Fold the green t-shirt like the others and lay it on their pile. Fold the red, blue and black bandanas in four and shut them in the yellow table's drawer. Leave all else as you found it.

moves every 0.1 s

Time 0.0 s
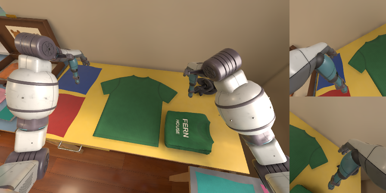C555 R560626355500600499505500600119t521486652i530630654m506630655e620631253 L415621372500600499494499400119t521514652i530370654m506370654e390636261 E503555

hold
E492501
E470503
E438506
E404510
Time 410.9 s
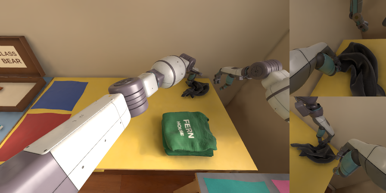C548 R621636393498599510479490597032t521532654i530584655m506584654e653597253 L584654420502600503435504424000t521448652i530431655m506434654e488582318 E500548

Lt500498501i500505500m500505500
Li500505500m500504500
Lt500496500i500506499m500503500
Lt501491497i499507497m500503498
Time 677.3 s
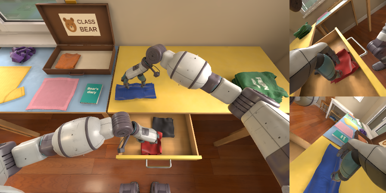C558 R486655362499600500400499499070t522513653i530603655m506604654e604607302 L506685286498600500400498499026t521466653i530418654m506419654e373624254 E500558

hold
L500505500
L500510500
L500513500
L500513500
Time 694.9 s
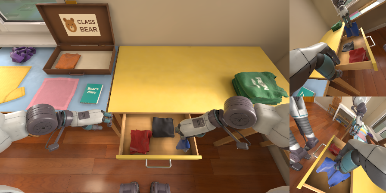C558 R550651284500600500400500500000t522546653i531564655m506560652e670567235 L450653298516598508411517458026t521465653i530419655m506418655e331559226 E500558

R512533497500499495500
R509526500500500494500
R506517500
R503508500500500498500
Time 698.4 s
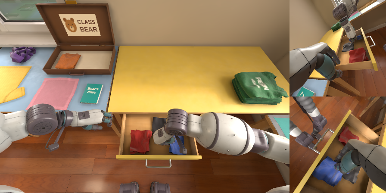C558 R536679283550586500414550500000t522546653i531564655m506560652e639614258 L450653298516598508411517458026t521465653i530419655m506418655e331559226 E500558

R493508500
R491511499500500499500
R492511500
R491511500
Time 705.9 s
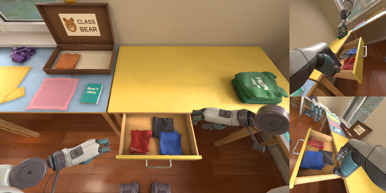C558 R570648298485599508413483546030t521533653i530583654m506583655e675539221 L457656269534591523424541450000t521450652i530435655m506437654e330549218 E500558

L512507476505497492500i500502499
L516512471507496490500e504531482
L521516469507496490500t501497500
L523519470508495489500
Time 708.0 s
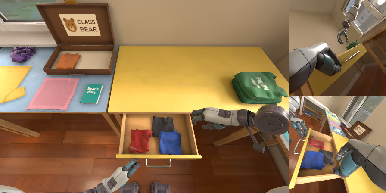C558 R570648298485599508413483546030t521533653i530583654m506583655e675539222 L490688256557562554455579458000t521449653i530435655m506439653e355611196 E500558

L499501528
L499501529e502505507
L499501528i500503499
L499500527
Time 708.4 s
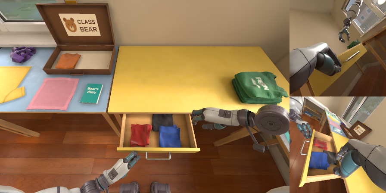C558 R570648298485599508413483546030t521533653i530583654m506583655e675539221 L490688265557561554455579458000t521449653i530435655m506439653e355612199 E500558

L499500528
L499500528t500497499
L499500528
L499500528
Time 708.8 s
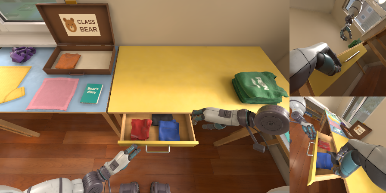C558 R570648298485599508413483546030t521533653i530583654m506583655e675539222 L490688274557562554455579458000t521450653i531435655m506439653e356614203 E500558

L499500528
L499500528
L499500527
L499500527
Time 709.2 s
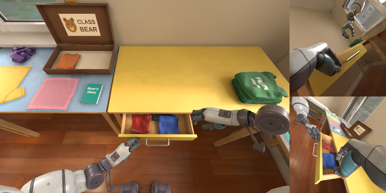C558 R570648298485599508413483546030t521533653i530583654m506583655e675539222 L490688283557562554455579458000t521450653i531435655m506439653e357615207 E500558

L499500527
L499500528
L499500528e504505510
L499500528e504505510
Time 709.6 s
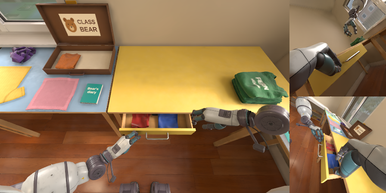C558 R570648298485599508413483546030t521533653i530583654m506583655e675539222 L490688292557562554455579458000t521450653i531435655m506440653e358617212 E500558

L499500527t501496499i499503499e504505511
L498500528e504504513
R500500501 L498500528
L499500528
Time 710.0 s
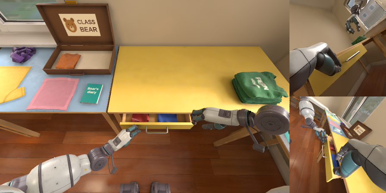C558 R570648298485599508413483546030t521533653i530583654m506583655e675539222 L490688301557562554455579458000t521450653i530435655m506439653e359619216 E500558

L499500528
L499500528
L498500527i500502499
L498500522t500497499
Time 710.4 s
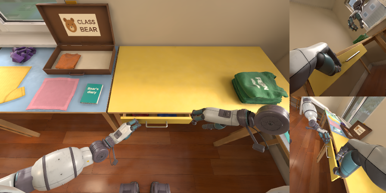C558 R570648298485599508413483546030t521533653i530583654m506583655e675539222 L490688310557562554455579458000t521450653i530435655m506439653e360620221 E500558

L498500517
hold
hold
hold
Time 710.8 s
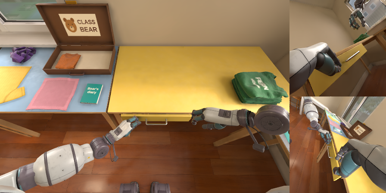C558 R570648298485599508413483546030t521533653i530583654m506583655e675539222 L490688313557562554454579458000t521449653i530435655m506439653e361620223 E500558

L499500508
L499500511
L498500514
L498500513
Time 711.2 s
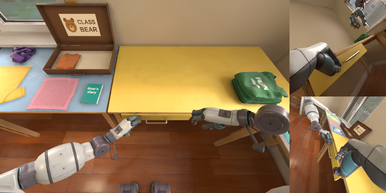C558 R570648298485599508413483546030t521533653i530583654m506583655e675539222 L490688315557562554454579458000t521450653i530435655m506439653e361621224 E500558

L498500513
L499500513
L499500512
L498500509
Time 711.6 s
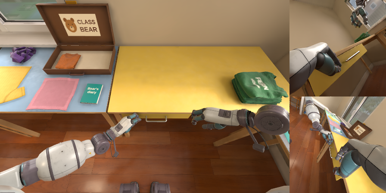C558 R570648298485599508413483546030t521533653i530583654m506583655e675539222 L490688318557562554454579459000t521450653i530435655m506440653e362621227 E500558

hold
hold
L498500507
L498500508
L498500509
L499500510
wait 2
R500500501 L497499499e498499495
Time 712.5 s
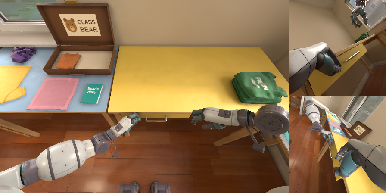C558 R570648299485598508413483546030t521533653i530583654m506583655e675539222 L490688319557561555454579459000t521450653i530435655m506440653e362621227 E500558

R500500500500500501500 L495499490t501497499e495497489
R500499499 L494497481
R501499497501500501500 L495497478
L497497484
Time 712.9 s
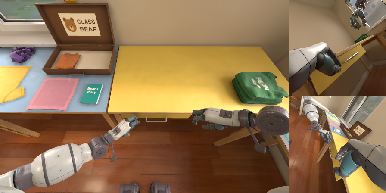C558 R571647297484598509413482546030t521533653i530583654m506583655e675538221 L488687312557562554455579458000t521449653i530435655m506437654e360619221 E500558

hold
hold
hold
L500500500
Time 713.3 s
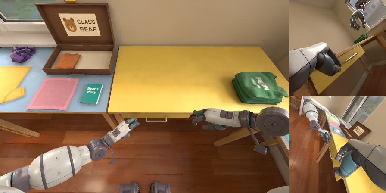C558 R571647297484598509413481546030t521533653i530583654m506583655e675537220 L488687310557562554455579458000t521449653i530435655m506437654e359618221 E500558

hold
R499499499
hold
hold
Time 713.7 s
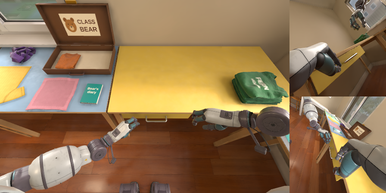C558 R570647297483598509413481546030t521533653i530583654m506583655e675537221 L488686310557562554455579458000t521449653i530435655m506437654e359618221 E500558

hold
R501500499t500496500i500504500m500504500 L496497491t500503500i500497501m500495501
R501500498500500501500t500493500i500507500m500507500 L493494482499501501500t500523503i501479504m500476504
R501499497t500490500i500510500m500510500 L490492478498501502500t500546502i501457502m500454502
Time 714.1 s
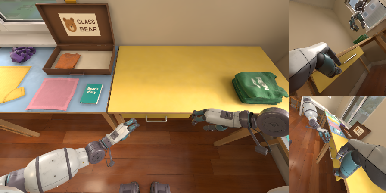C558 R571647297483598509413481546040t521528653i530588654m506588655e675537220 L486685306557563553454578457021t521463655i531421658m506421657e357616219 E500558

Rt500489500i500511500m500511500 L489490480498501502500t500547500i500456499m500455499
R501499498501500501500t500489500i500511500m500511500 L489489481498501502500i499473497
R501499498t500489500i500511500m500511500 L488487483499502502500i499486497m500487497
R502499498t500489500i500510500m500510500 L487487484499502502500m500495499
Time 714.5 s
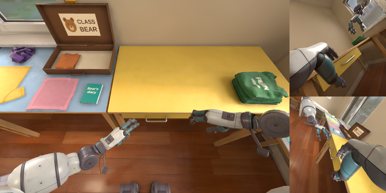C558 R571646296482598510414479546068t521514653i530603655m506603655e675535220 L481680298556566551451575457098t521502654i530384655m505383654e351609215 E500558

R501499498t500489500i500510500m500511500 L486486485498502501500t501501499
R501499498500500501500t501489500i500511500m500511500 L487485486498501501500
R501499498t501489500i500511500m500511500 L486484488498501502500e486476494
R502499497501500501500 L486483490498502503500e486474495
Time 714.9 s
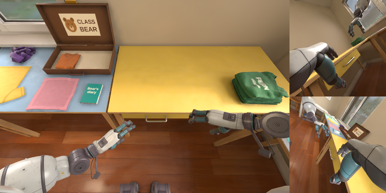C558 R571646295481598510414478546096t522500653i530617655m506617655e675534219 L476674293555569548448573455100t522502653i530382655m505382654e345599213 E500558

R502499497t500496500 L485482491498502503500
R502499497501500501500 L485481493497503503500
R502500497 L486481493496503504500
R502499497500500501500 L486480496496503505500
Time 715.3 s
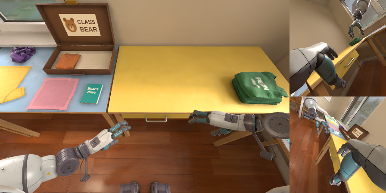C558 R572646294480597511414477546100t521498653i530618655m506618655e675533218 L470667290553573543443568454100t522502653i530382655m505382654e339587213 E500558

R502499497500500501500 L487480495497503505500
R502499497 L486479496497503504500
R502499497501500501500 L486479497497502504500
R502499497 L486479499496502504500
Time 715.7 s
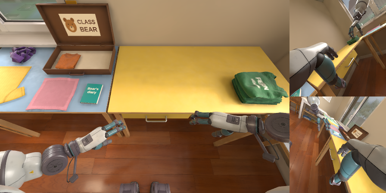C558 R573646293478597512414475546100t521498653i530618655m506618655e675531217 L464659288549579537437562453100t522502653i530382655m505382654e334573215 E500558

R502499497 L488480499496503504500
R501499498500499501500 L490483500498502503500
R501500498 L494489500499501502500
L497495499499501501500
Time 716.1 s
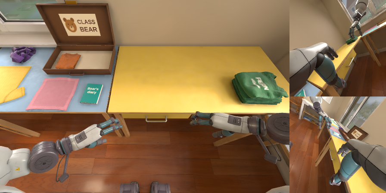C558 R573645292477597512414474545100t521498653i530618655m506618655e675531215 L460653288547582534433558453100t522502653i530382655m505382654e331561217 E500558

R500500499
hold
hold
hold
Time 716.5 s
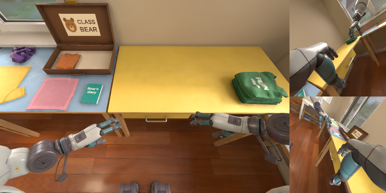C558 R573645292477597512414474545100t521498653i530618655m506618655e675531215 L460653287547582533433557453100t522502653i530382655m505382654e331560218 E500558

hold
hold
hold
hold
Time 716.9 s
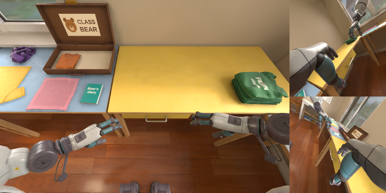C558 R573645292477597512414474545100t521498653i530618655m506618655e675531215 L460653287547582533433557453100t522502653i530382655m505382654e331560218 E500558

hold
hold
hold
hold
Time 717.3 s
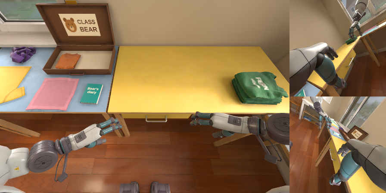C558 R573645292477597512414474545100t521498653i530618655m506618655e675531215 L460653287547582533433557453100t522502653i530382655m505382654e331560218 E500558

done
